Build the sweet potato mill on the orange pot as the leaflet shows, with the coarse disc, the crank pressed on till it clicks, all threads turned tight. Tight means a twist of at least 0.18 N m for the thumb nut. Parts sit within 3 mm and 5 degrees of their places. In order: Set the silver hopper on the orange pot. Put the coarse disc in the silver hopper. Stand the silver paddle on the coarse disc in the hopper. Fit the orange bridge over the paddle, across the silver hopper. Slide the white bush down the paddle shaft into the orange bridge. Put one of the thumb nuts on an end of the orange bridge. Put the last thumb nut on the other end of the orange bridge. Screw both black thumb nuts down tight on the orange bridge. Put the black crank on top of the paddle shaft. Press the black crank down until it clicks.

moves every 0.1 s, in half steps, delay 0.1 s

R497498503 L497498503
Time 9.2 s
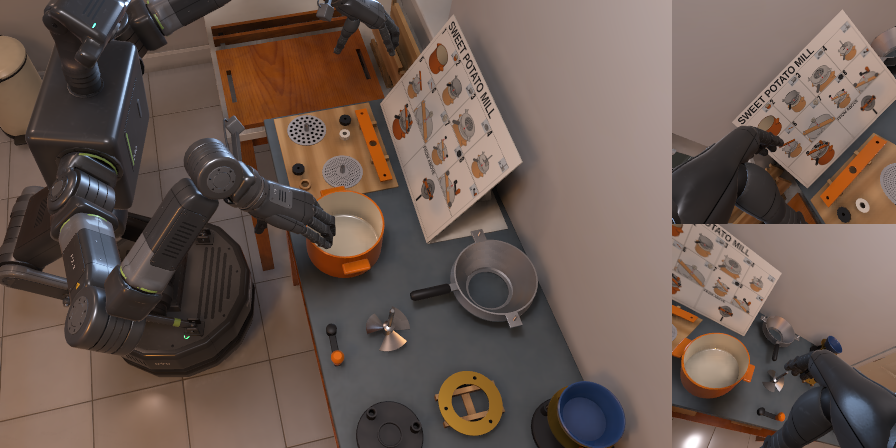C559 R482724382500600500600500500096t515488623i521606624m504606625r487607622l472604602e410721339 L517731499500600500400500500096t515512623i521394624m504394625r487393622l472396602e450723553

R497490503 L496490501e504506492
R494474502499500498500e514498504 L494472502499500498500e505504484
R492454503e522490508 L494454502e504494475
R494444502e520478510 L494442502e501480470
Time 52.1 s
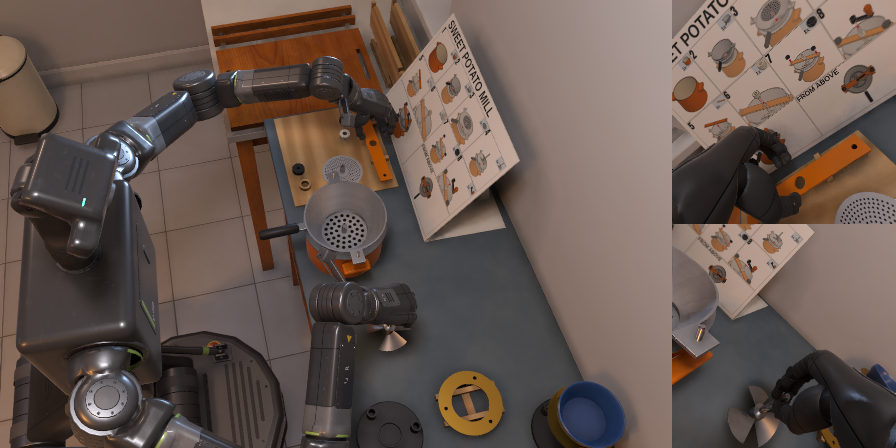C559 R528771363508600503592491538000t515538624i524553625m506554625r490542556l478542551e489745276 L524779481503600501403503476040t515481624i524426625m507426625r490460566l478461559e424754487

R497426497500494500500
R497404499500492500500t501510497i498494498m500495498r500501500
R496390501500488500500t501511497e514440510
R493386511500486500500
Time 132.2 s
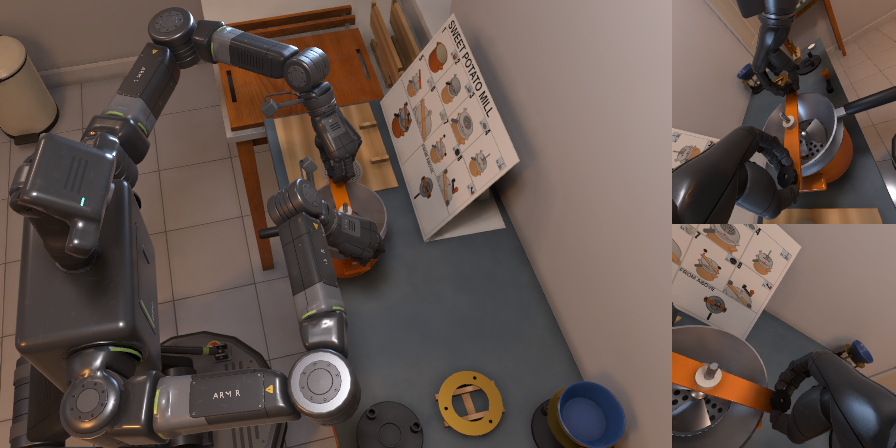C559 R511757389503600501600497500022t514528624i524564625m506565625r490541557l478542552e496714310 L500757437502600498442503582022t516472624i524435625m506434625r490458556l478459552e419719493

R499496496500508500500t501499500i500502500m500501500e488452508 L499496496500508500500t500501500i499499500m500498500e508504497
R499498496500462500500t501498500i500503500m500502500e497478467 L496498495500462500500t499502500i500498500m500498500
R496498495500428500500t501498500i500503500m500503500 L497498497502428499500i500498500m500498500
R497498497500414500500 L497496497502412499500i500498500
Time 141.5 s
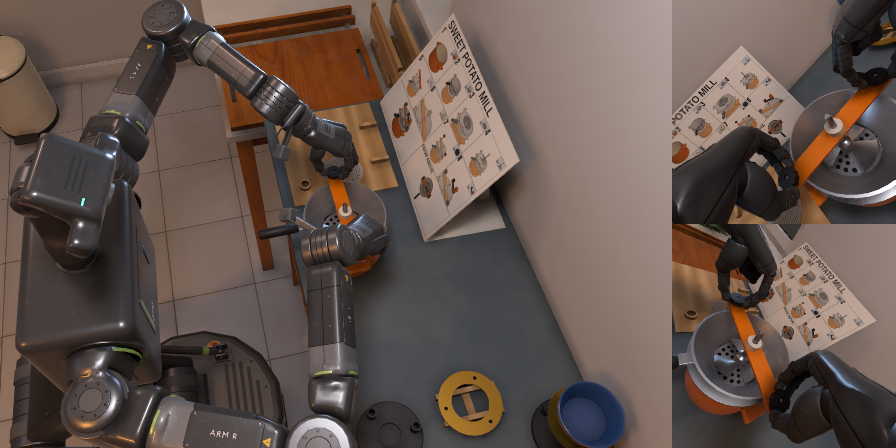C559 R512757389502600503562496579021t515528624i524564625m506564625r490543556l478542551e495719289 L500757437504600499400504505021t516474624i524437625m506438625r490458556l478459551e417714493

hold
R497496499
L496496499
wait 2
R497496499500522500500 L496498499500522500500e490498501
R497496499500542500500 L496498499500542500500
R496496499499554498500e503476535 L496496499500554500500
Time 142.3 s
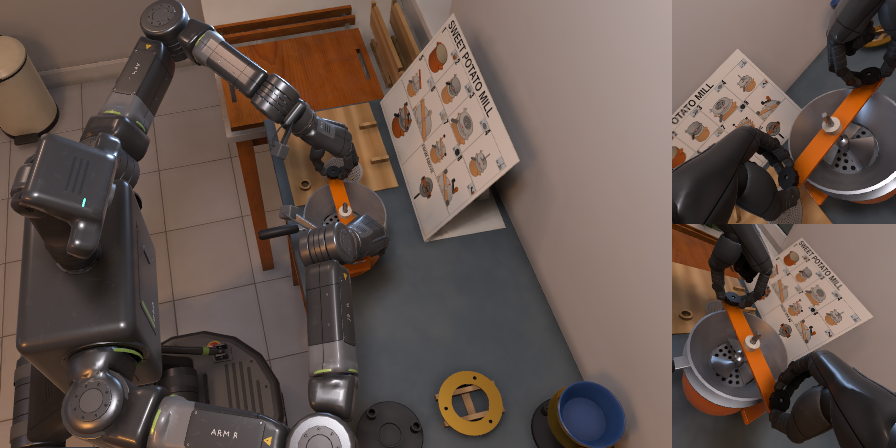C559 R512757389502600503565496576021t515528624i524564626m506564625r490543556l478542551e495719290 L500757437503600499400503509021t516473624i524437625m506438625r490458556l478459551e416714494

R496496499499554498500 L496496499499554498500
R497496499500554500500 L496498499499556498500
R497496499500550500500 L497498499499552498500
R497496499500534500500 L497496499500536500500
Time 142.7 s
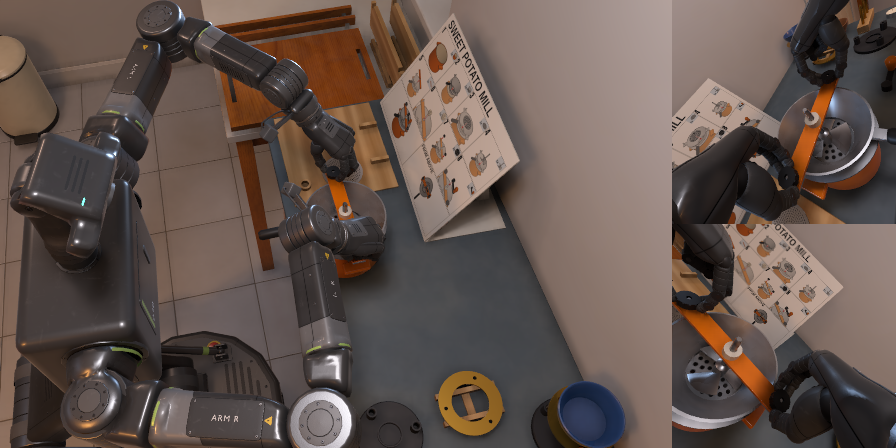C559 R512757389503600502590496544021t515528624i524564625m506564625r490543556l478542551e496715297 L500757437503600498412504548021t516473624i524437625m506437625r490458556l478459551e414716495

Ri498492497m499493498
hold
hold
R497498499500522500500 L497498499500520500500
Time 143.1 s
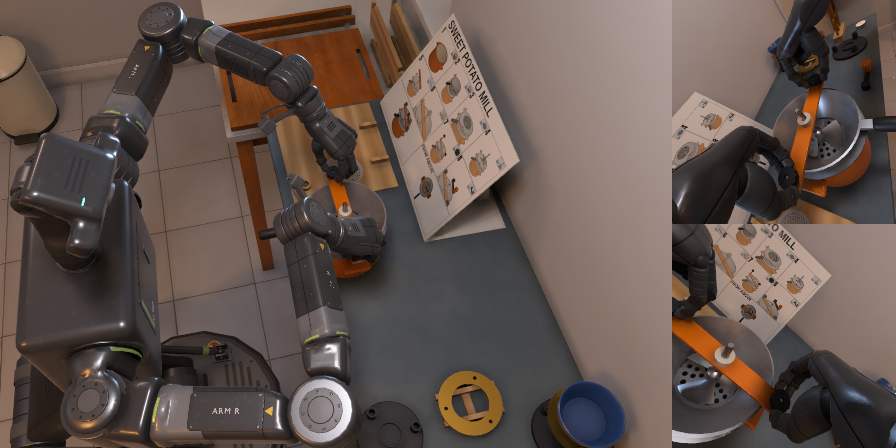C559 R511757389503600501594496534021t515528624i523564625m505564625r490543556l478542551e496714301 L500757437503600497418504558021t516473624i524437625m506437625r490458556l478459551e414717494

R499496498500542500500e499488542 L497498499500540500500t498486496r500499500
R498496501500554500500 L498498501500554500500
R498496501500554500500e496482556 L496496501500556500500
R497496499500554500500e492468558 L498496501500556500500e532500489
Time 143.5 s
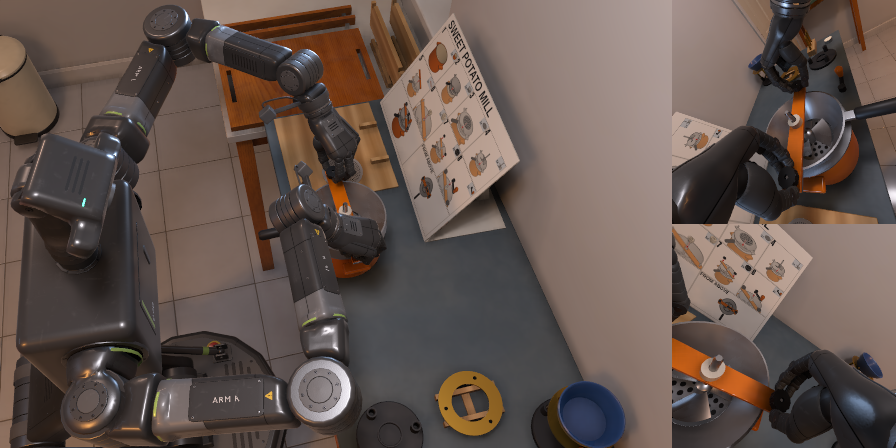C559 R512757389504600500600496508021t515528624i523564625m505564625r490543556l478542551e496713307 L500757437502600497436504577021t515473624i524437625m506437625r490457556l478459551e416718494

R497496499499552498500e486454551 L497496499499552498500
R497494499499534498500 L498496501499536498500
R499496498500514500500
R499498496
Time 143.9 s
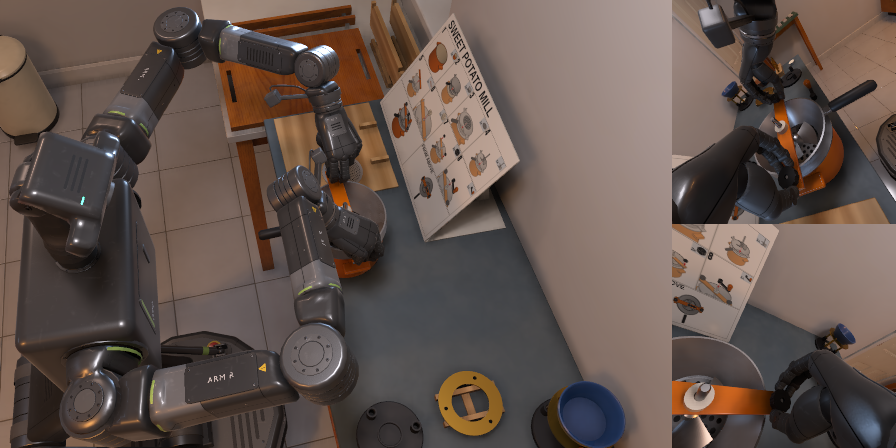C559 R511757389504600499598496479021t515528624i523564625m505564625r490543556l478542551e494706316 L500757437502600496461505592021t515473624i524437625m506437625r490457556l478459551e422718492

hold
hold
R497496499500484500500t501508498i500496499m500496499 L497496499502484499500t499493498i499504498m500505498
R499496498500466500500t499500500i500499500m500499500 L497496499502466499500t500501500i500501500m500501500
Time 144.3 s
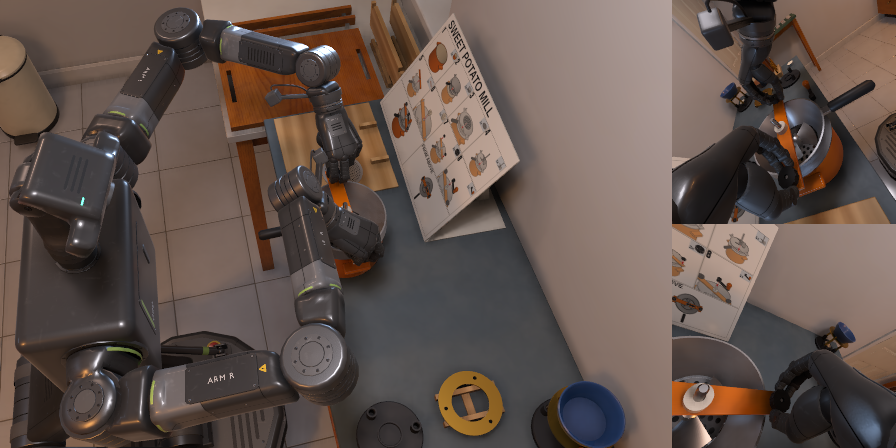C559 R511757389504600499598496480021t515528624i523564625m505564625r490543556l478542551e494706316 L500757437501600496461505592021t515473624i524437625m506437625r490457556l478459551e422718492

R499496496500444500500t500499500i500501500m500501500e503498446 L497496499500442500500i500499500m500499500
R497496499500428500500t500499500i500502500m500502500 L498498501501426502500t501501500i500498500m500499500
R497496497500416500500t500499500i500502500m500503500 L498498501501416502500t501502500i500498500m500499499
R499498496500412500500t500498500i500503500m500503500 L499496498500412500500t500503500i500498500m500499499
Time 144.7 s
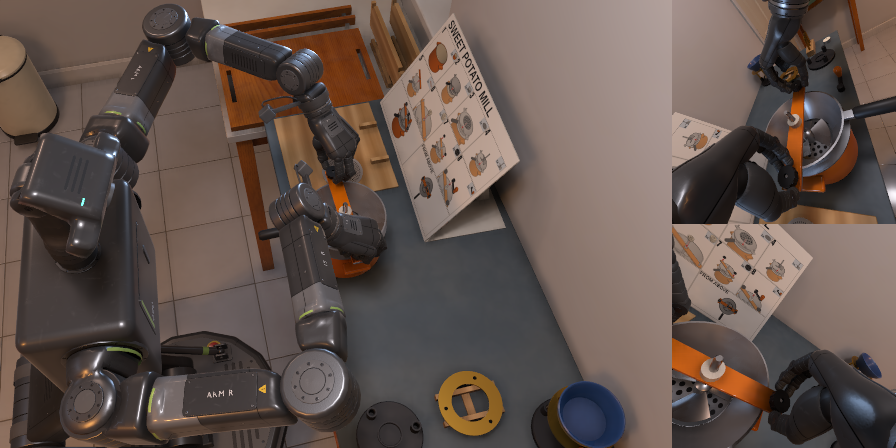C559 R511757389504600500598496520026t515526624i524567625m505566626r490543556l478542551e495706307 L500757437502600497428503569026t515474624i524434626m507433626r490457556l478459551e416717494

R501500496500414500500t500496500i500504500m500505499r500499504l500499503e498524425 L499496496499412498500t500503500i499495500m500495499r500502503l500501501
R499500496501414502500t500497500m501504499 L499496496500412500500i499495499m500494499r500501503l501502505
R497498497501414502500r500498507l501498506 L499498496500414500500i500497499m500496500r500502507
R499500496502414499500l500499503 L499498496500414500500i500499500m500499500r500501505l500501503e542472482
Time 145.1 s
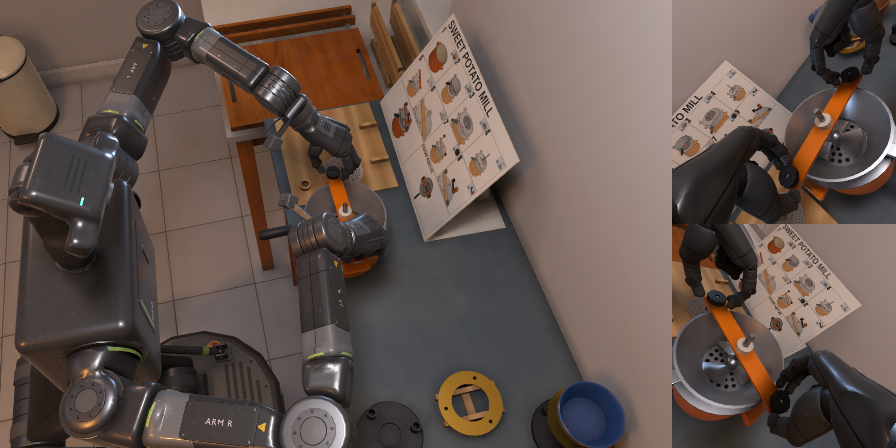C559 R511757389503600501575497566032t515523624i524570625m505571625r490542559l478541553e494711293 L499757437503600499403503524033t515477624i524429625m507429625r490458558l478460553e414715494

R501498497502414499500r499500503l500500503 L501498496500414500500i500501500r500500503l500500502
R501498497500420500500r500500502l500500502 L501496497502420499500m500501500r500500502l500500502
R499496498502448499500r500500502 L499496496502446499500r500500502
R497498499502476499500 L497496499500476500500l500500502
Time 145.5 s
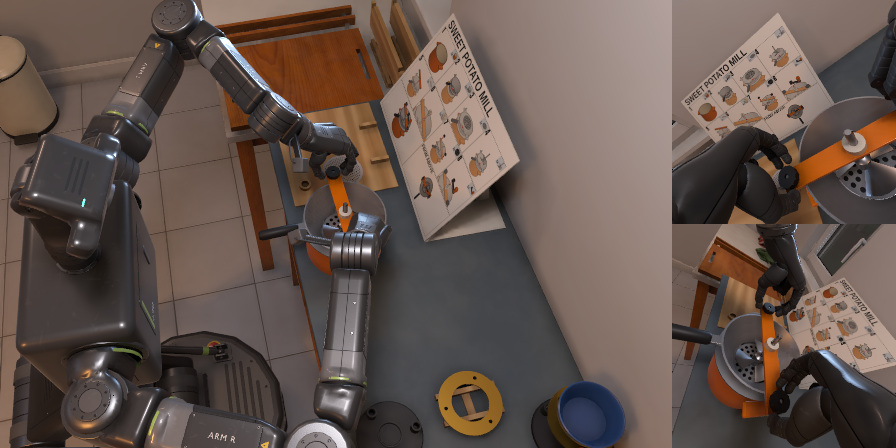C559 R512757389501600503523497597034t515522624i524571625m506571625r490541564l478540558e494718287 L500757437504600501407504463034t515478624i524429625m507429625r490459564l478461557e424709490

Rr500500502l501500501 Lr500500502
Lr500501501
Ll501500501
Rl500499501
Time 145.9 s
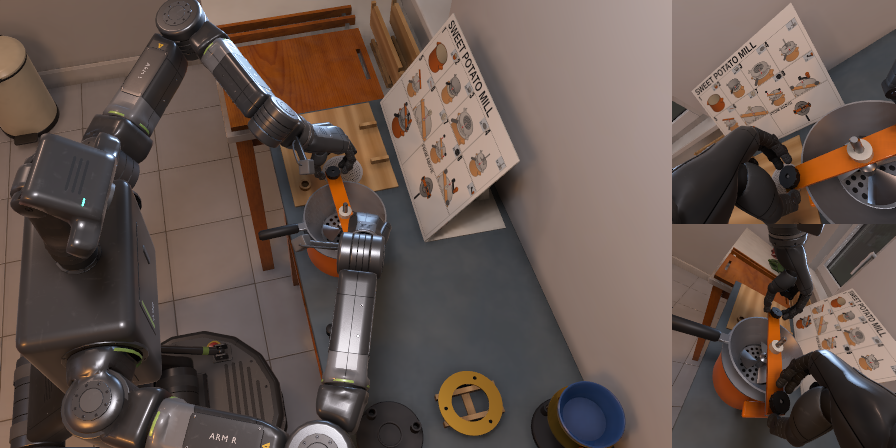C559 R511757389501600504517496598034t515522624i524571625m506571625r490541566l479540559e495720287 L500757437504600501409504458034t515478624i524429625m507429625r490460566l478461559e426709489

L501498496
R501500496 L501498496
hold
R499500496 L499498496
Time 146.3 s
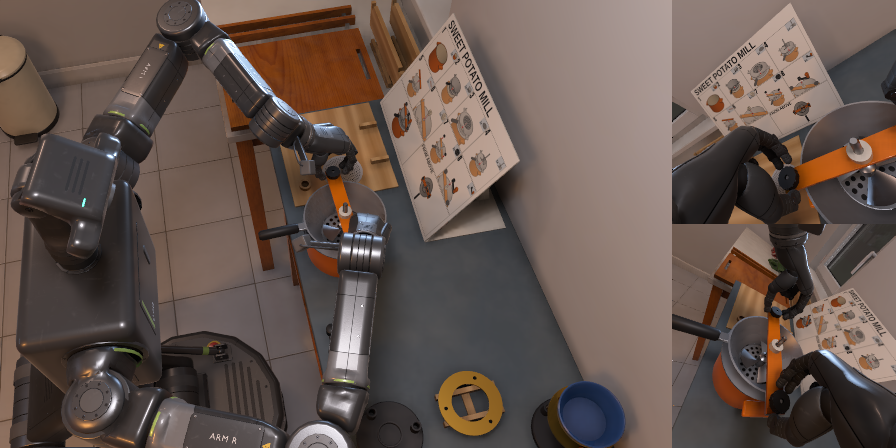C559 R512757389501600504518496598034t515522624i524571625m506571625r490541566l478539560e495720287 L500757437503600501409503458034t515478624i524429625m507429625r490460566l479461559e427709489

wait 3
L497498499
R497498499498500501500t500503500i500497500m500498500 L497500499503500501500t500498500i500501500m500502500
Rt500505500i500495500m500496500 Lt500496500i500504500m500504500
Rt500505500i500495500m500496500 L497498497m500504500
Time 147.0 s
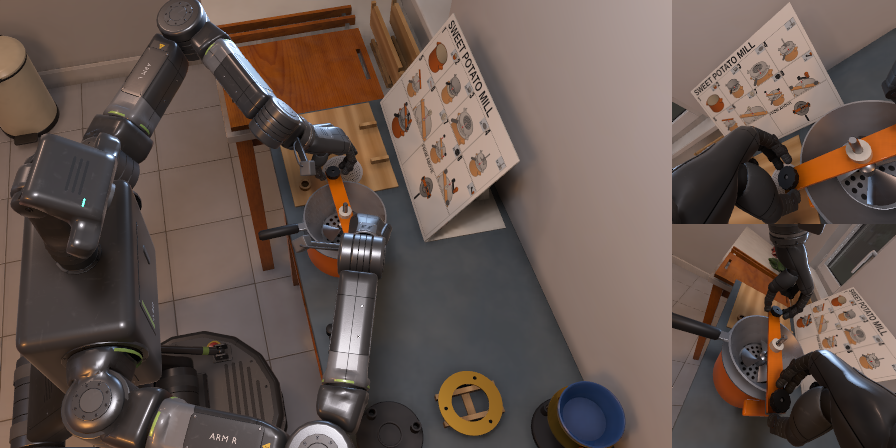C559 R512757389501600503518497598031t515524624i524569625m506570625r490541566l478539560e495720287 L500757437503600502409503458032t515477624i524430625m507430625r490460566l479461559e427709489

Rt500505500i500495500m500496500 Lt500497500i500504500m500504500
Rt499500500i500495500m500496500 Lt500502500i500504500m500504500
Rt500499500i500499500m500496501 Lm500504500
Rt500502499i500498499m500501500 Li500501500m500499500
Rt501510498i499496499m500498499r500500499l500500499 Lt500494499i500501499m500502499
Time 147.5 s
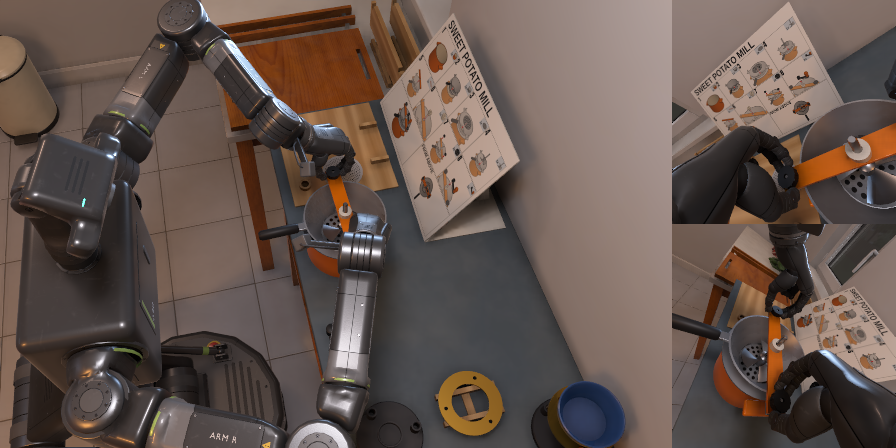C559 R512757389501600503518497598024t515526625i524565626m506565626r490541566l478539560e495720288 L500757437503600502409503458026t515476624i524435625m507435625r490460566l479461559e427708488

Rt501516496i499493498m500496497r500500497l501500497 Lt501487498i499504499m499505498r500500497l500500498
Rt501517496i499492498m500494498 Lt501482496i499507498m499508497
R499496498502504499500i499491498m500494498r500500497l501501497 L499498498500504500500t501485496r500500497l501500497
R499496498502522499500r500500497l501501497 L499498498500520500500t501485496i499508498m500508497r500500497
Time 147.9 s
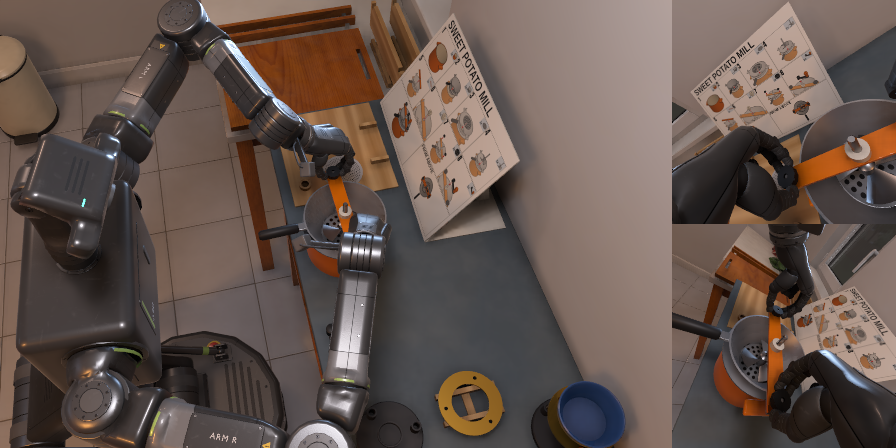C559 R512758389501600503518497598021t515529624i524564626m506565625r490541564l479539557e495720288 L500757437503600502409503458022t515472624i524435625m506436625r490460563l479461558e427708488

R499498498500540500500t501512497i499493498m500495498r500500497e496474495 L500496500499540498500r500500497l501499498
R497498499500552500500t502512497r500500497l500500498 L498496501499552498500r500500497l500500498
R498496501500554500500t503512497r500500497l500500498 L497498499500554500500r500500497l500500498e458510518
R497496499500554500500t504512497l500500498 L497498499500554500500
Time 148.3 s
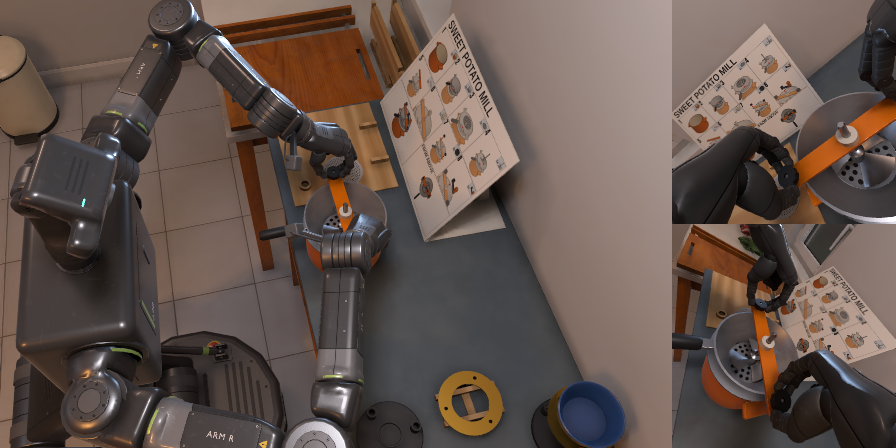C559 R512758389501600503543497590021t513528624i524564626m506565625r490541560l479540554e494716287 L500757437503600501401503484021t517472624i524435625m506436625r490460560l479460555e422711491

R499496498500552500500r500501497l500501498 L499496498500552500500t499485496r500499498l500499498
R499498498500534500500 L497496499499534498500
Rt505513496
R499496498500504500500t505516496i498493498m499494498r499501499l500501499 Lt498486496i499509498r499499499l500499498
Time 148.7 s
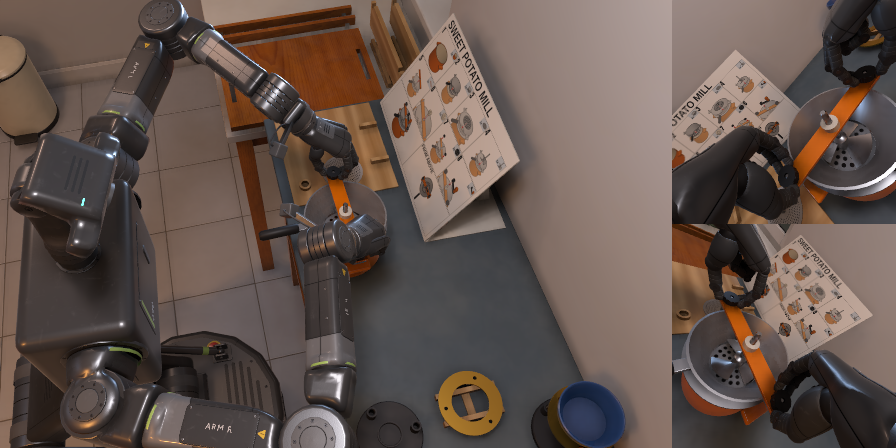C559 R512758389502600502566497575021t513528624i524563625m507565625r490541557l479541552e494712290 L500757437503600500401503511021t517472624i524435625m506436625r491460558l479460553e416713493

Rt506517495i498492497m499493497 L499498498
Rt506518495i498491497m499492497r499501499
Rr500501499 Lt497486496r500499499
hold
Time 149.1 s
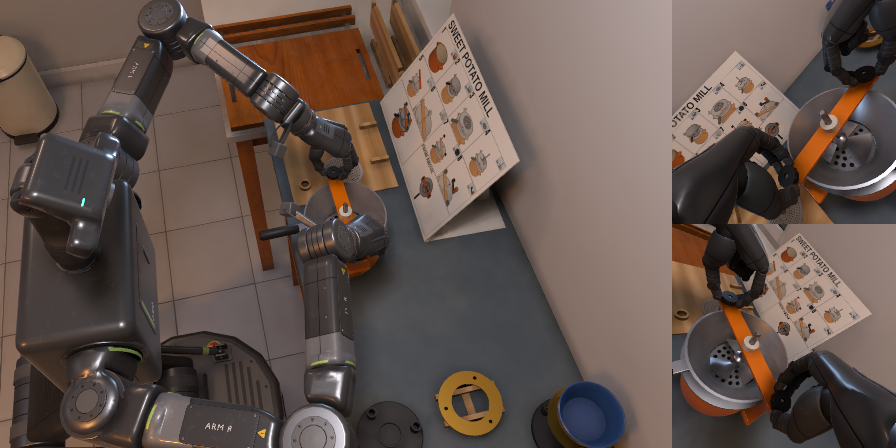C559 R512758389502600502567497574021t514528624i524563625m506565625r490542556l478542551e494712290 L500757437504600500401504512021t517472624i524435625m506436625r490459557l478459551e416713494

hold
L497498499m500507498r500499499
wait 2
R499498496501520497500 L497498499500522500500
R499498496499542498500 L497498499500542500500
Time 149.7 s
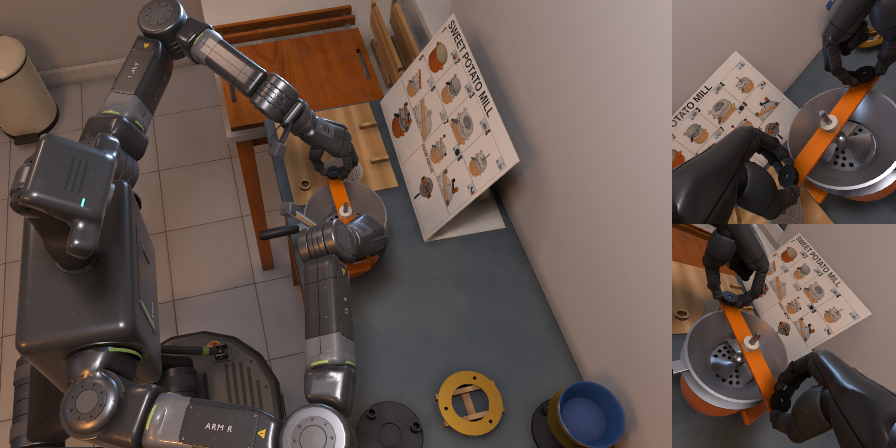C559 R512758389502600502567497574021t514528624i524563625m506564625r490543556l478542551e494712290 L500757437504600500401504512021t517472624i524435625m506436625r490457556l478459551e415713494

R499496498500554500500e502476537 L497498499500554500500
R499496498500556500500 L497498499500556500500t496486496
R499496498500556500500t507518495m500494498 L499498498500556500500
R499498496499552498500 L499498498500552500500
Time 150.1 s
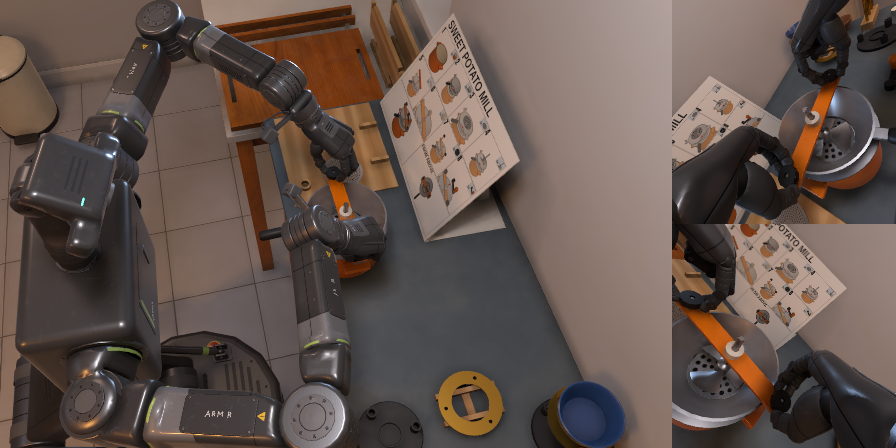C559 R512758389503600501589497546021t513528624i524563625m506565625r490543556l478542551e494709296 L500757437503600498411503546021t517472624i524435626m506436625r490457556l478459551e414715494

R499496496499536498500 L499496498500536500500
hold
R501496496500504500500 L497498497
Rt510519494m500493497 Lt494486496i498510497
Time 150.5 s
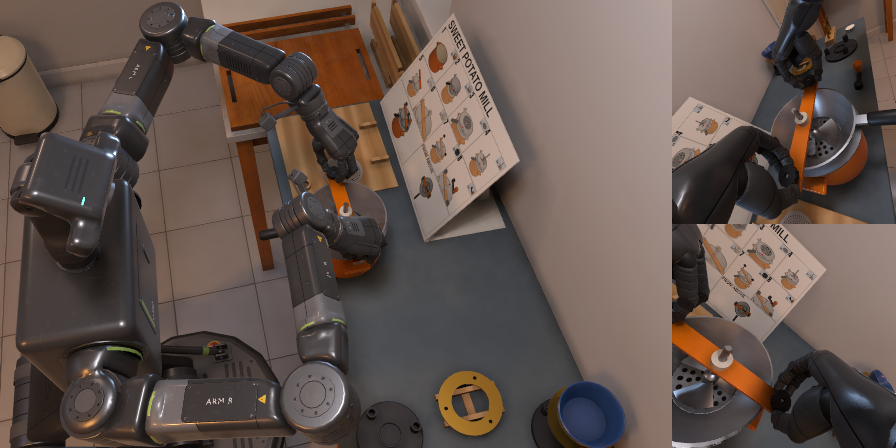C559 R512758389504600500596497527021t513528624i525563625m506565625r490543556l478542551e495707303 L500757437503600498422503563021t517471624i524435626m506436625r490457556l478459551e415716494

hold
R499498498500512500500 L497498497500512500500
R499498498500532500500 L497498497500532500500
R497498499500548500500e496484546 L497498499500550500500t493486496
R498498501500554500500 L497498499500556500500
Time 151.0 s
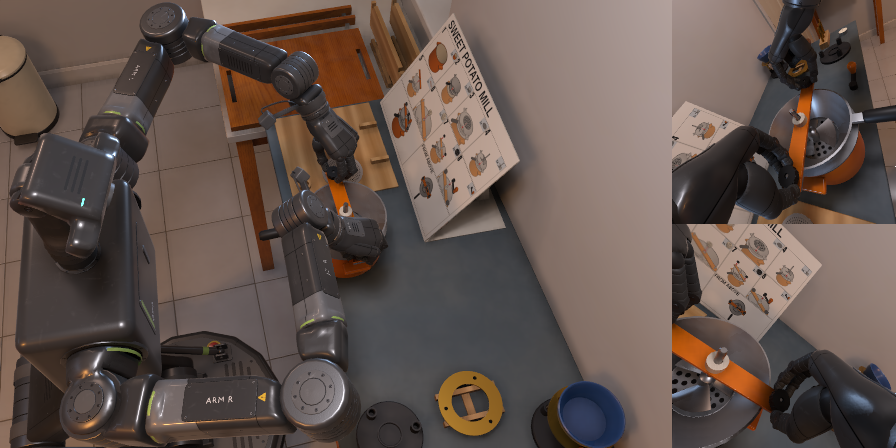C559 R512758389503600500598497519021t513528624i525564625m506564624r490543556l478542551e495707305 L500757437502600498427503569021t517472624i523435626m506437625r490457556l478459551e416717494

R498496501500554500500 L499498498500556500500e535498490
R499498496500554500500e493494555 L499498496502556499500t498487496m501504498
R498498494500544500500e491486543 L496496495502546499500t502489497i499512496
R498496494499526498500 L494496496t504487497i499515496m500504499
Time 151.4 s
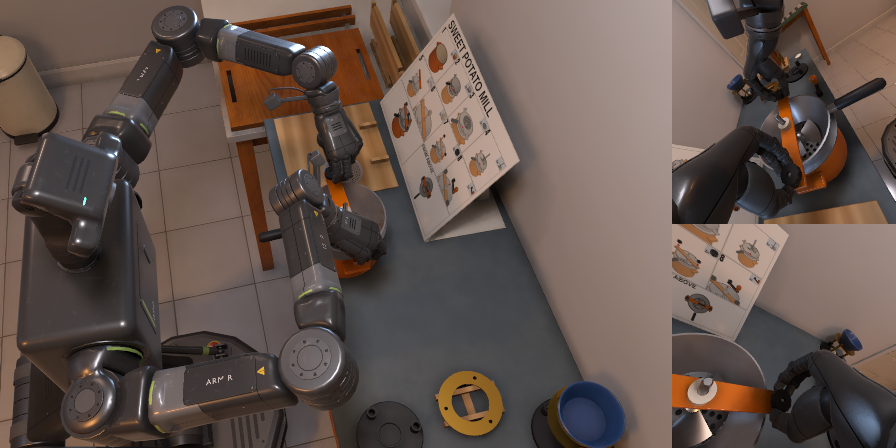C559 R512758389503600499598497483021t515529624i525563625m506566625r490543556l478542551e494705315 L500757437501600497458504591017t509469623i523434626m506440624r490457556l478459551e422717492

Lt505488497
R496498493500502500500t504517495m500492497
Lt506489497
Rt502516496 Li498514496m500501500
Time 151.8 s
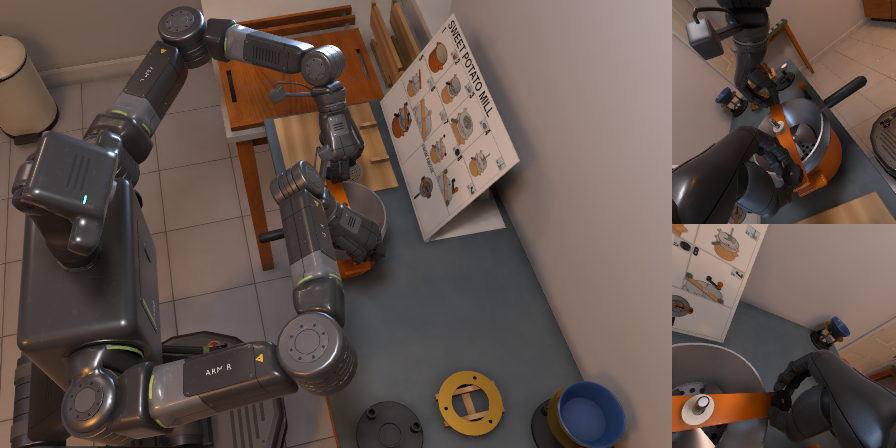C559 R512757390504600499596496472020t519529624i525562625m506566625r490543556l478542551e493703318 L501757437501600496467504594014t509467623i524435626m506442624r490457556l478459551e424717491

R496500493498490501500t501507498i499496499m500496499 L493500498501492502500t502495499i499507498
R496500493498474501500t500499500i500501500m499500500 L493500498501476502500t499500500i500499500m500499500
R496500493500450500500m500501500 L493500498503450501500t500501500m500499500
R496498493501426502500t500498500i500501500m500501500 L493498498502426499500t501502500i500499500m500498500
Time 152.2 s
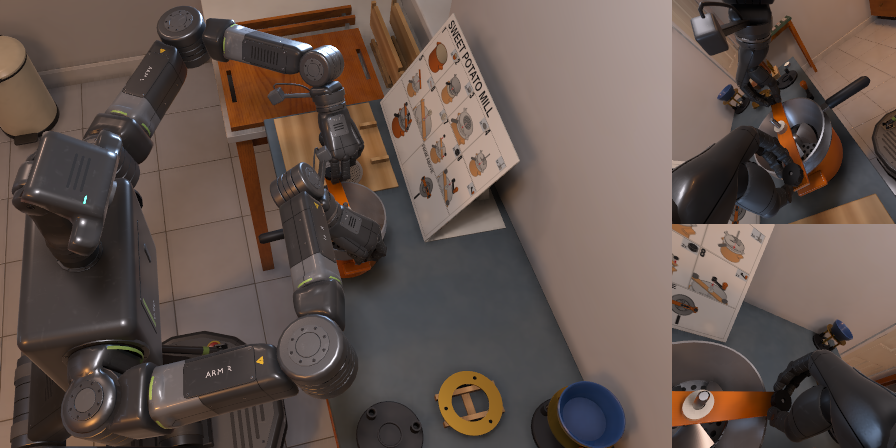C559 R512757390504600499598496479021t519529624i525564625m506567625r490543556l478542551e493703316 L500757437501600496462504592015t509467623i524434626m506442624r490457556l478459551e423717492

R496498495501410502500t499498500i500501500m500502500e505510414 L495498497502410499500t501502500i500498500m500498500
R497498497500406500500t499497500i500502500m500503500 L497498497499406498500t501503500i500497500m500497500
R497498499502404499500t499496500i499502499m500504500 L499498496499406498500t504508501i500495500m500490500r500502503l501502502
R497498499502406499500t500497500m500502500 L501496496499408498500t507509501i500497499r500502506l500502505
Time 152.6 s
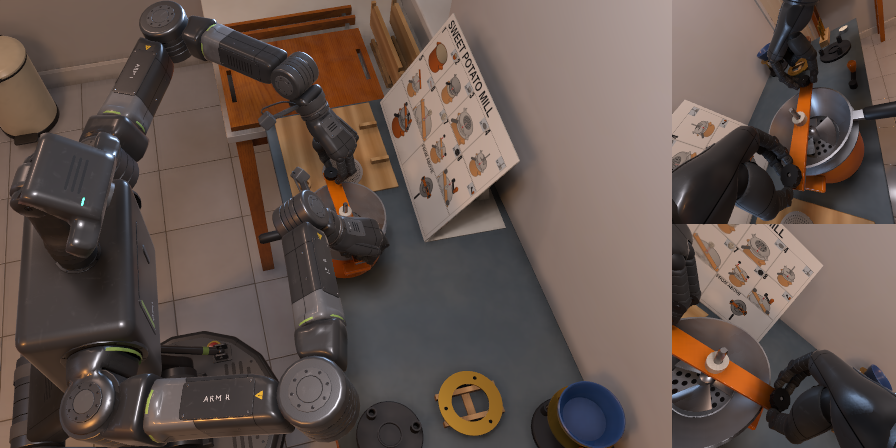C559 R512757389503600500595497531027t519526624i525568626m506569625r490543556l478542551e494705301 L500758437502600499419502559022t508471623i524431626m506438624r490457556l478459551e415715494

R499498498502422499500m500500499r500500501 L501496496501424497500t506506501m500494501r500501505
R499498498502454499500t498499500i500502500m500499500r500497503l500499501 L501496497501456497500t503501501r500500503
Rr500498506l500498505 Lt501499500i500501500r500500502l501500502
Rt497499500r500499504l500499504 Lr500500502
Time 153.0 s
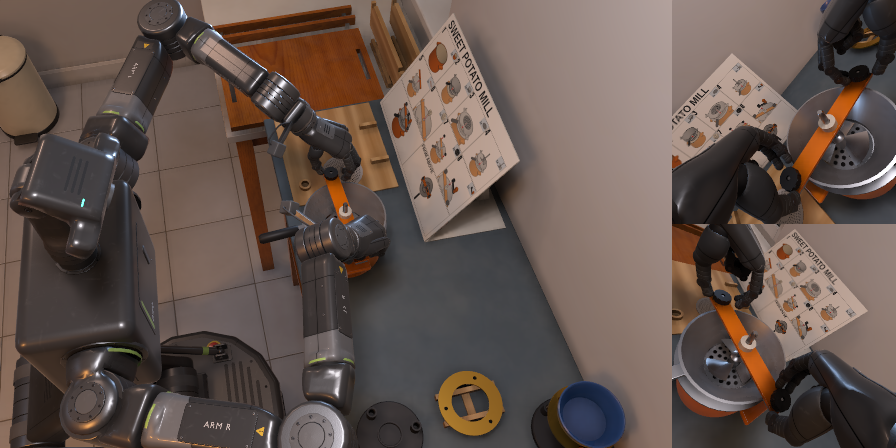C559 R512757389503600502568497573031t518524624i524569625m506570625r490542557l478541551e494711290 L500757437504600500401504513035t514479624i524428625m506429625r490459561l478461555e415713494

Ri499501500m500501500r500500503l501499506 L497496499500500500500r500500502l500500502
Rr500500502 Lt500498500r500500502l500500502
Rr500500502l501499504 Lr500500502
Rr500500502l500500502 L500498494r500500502l501500502
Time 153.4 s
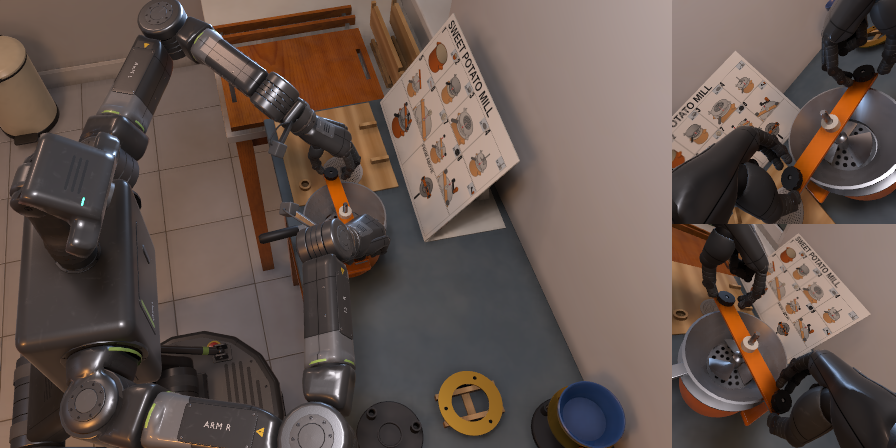C559 R512757389503600502568497574033t516523624i524570625m506571625r490540562l479539557e494711290 L500757437504600500401504512034t515478624i524429625m506429625r490459564l478461558e416713494

Rr500500502
Rr500500502 Lt501498500
Rr500500502 L499496496
Lt502498500
hold
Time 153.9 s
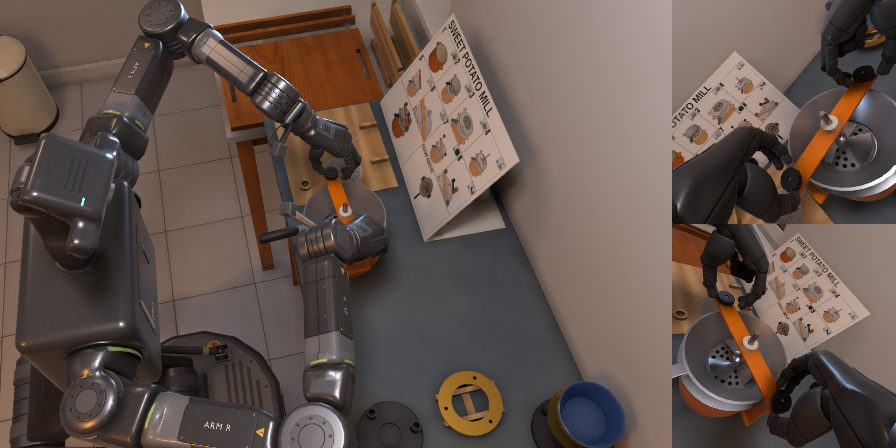C559 R512757389502600502568497574033t516523624i523571625m506571625r490540566l478539559e494711290 L500757437504600500401504512034t514478625i524429625m506429625r490459566l479461560e416713493

Lt502497500
R501498496 L494498494
R503498495500498500500t499502500m500498500e499496496 L489498493i500502500m500502500
Rt499504500i500497500m500495500e499496496 L491498492t501499500i500505500m500505500
Rt500504500 Lm500505500
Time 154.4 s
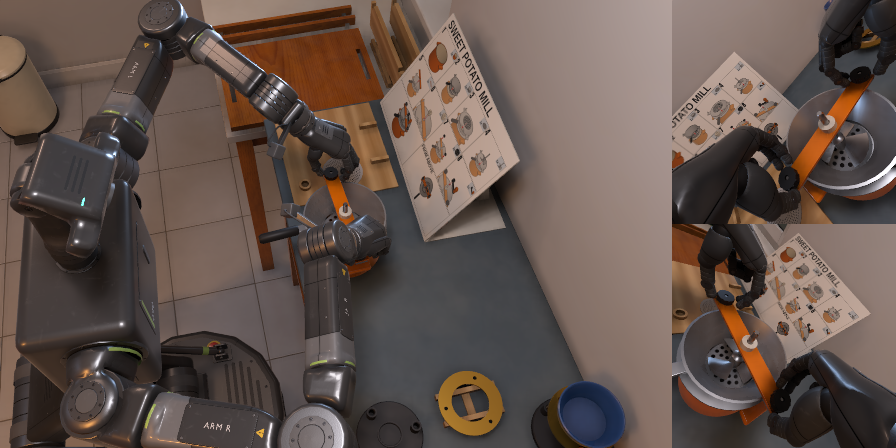C559 R512758389502600502567497574032t515524624i523571625m506570625r490540566l478539559e494711290 L499757436504600500401504512031t516476625i524430625m506431625r490459566l479461560e416713494

Rt500504500i500497500m500495500 Li500505500m500505500
Rt500504500i500497500m500495500 L497498499i500505500m500505500
Rt500499500i500497500m500495500 Li500505500m500506500
Ri500497501m500501500 Li500505500m500500499
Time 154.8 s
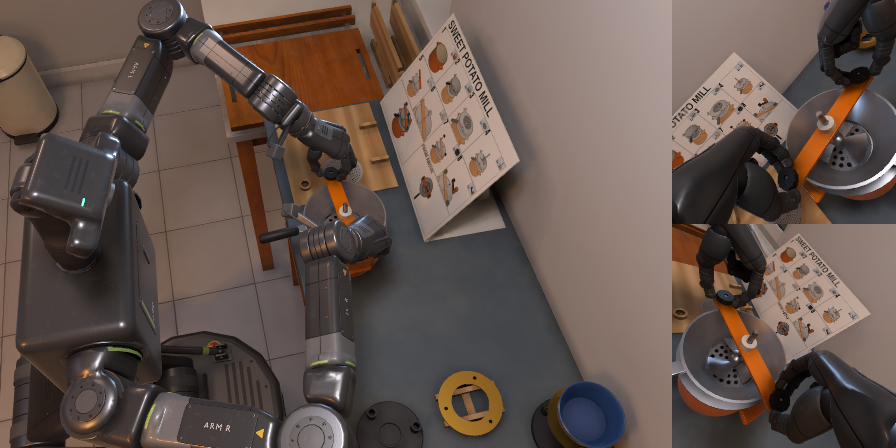C559 R513757389502600502567497574024t515527624i524567625m506565626r490540566l478539559e494710290 L499757436504600500401504512026t515477625i524436626m506436626r490459566l479461560e416713494

Rt501506499i500499500m500497499 Lt500491498i499503499m500504498l500500499
Rt502520495i499493498m499491496r500500498l501500498 Lt501479494i498508496m500509495r500500497l500500498
Rt503526492i498489496m499487495r500500497 Lt503468488i497514494m499515493l500500497
R497498499502502499500l501500497 L497498499500504500500t502474491i498513495m499514494r500500497
R497496499502520499500t503524491i499487496m500486494r500500497 L499496498500520500500t502478493i498512496m499512495r500500497l501499497
